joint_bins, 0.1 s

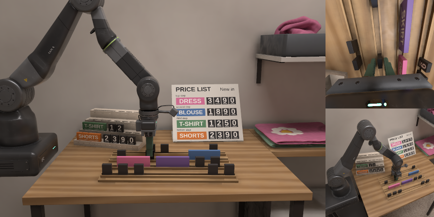R joints 2 48 90 0 42 1, 551 -81 844, 0 0 -100, -6 -100 0, 24. Torso joints 465. Base. Camera 572 -1167 1225, 2 98 -20, 100 -3 -1

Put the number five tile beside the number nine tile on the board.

128 128 128 128 128 128 0 128 128 128 128
